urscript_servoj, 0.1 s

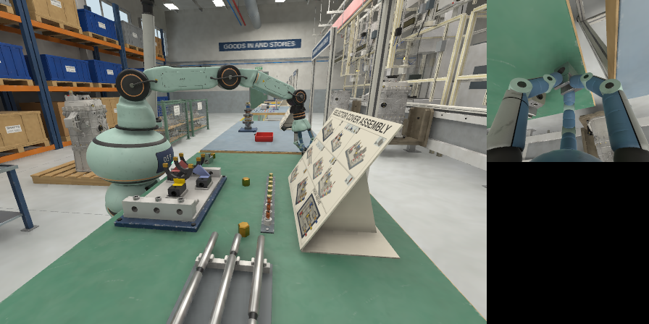R joints -23 74 32 -9 58 -14, 691 274 844, 21 -2 -98, 75 65 15, 16, tips 0 -18 146, 10 6 143, -15 11 146. Torso joints 305. Base. Camera 543 -886 1120, -14 95 -29, 99 14 -2
servoj([-0.4014, 1.2995, 0.5582, -0.1601, 1.0118, -0.2364])
rq_move(227)
set_thumb([0.000, -0.018, 0.146])
set_index([0.010, 0.006, 0.143])
set_middle([-0.015, 0.011, 0.146])
set_torso([0.305])
set_base([0.000, 0.000, 0.0000])

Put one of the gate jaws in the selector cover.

servoj([-0.4017, 1.2900, 0.5698, -0.1609, 1.0084, -0.2354])
rq_move(253)
set_thumb([0.000, -0.011, 0.143])
set_index([0.009, 0.005, 0.143])
set_middle([-0.008, 0.001, 0.142])
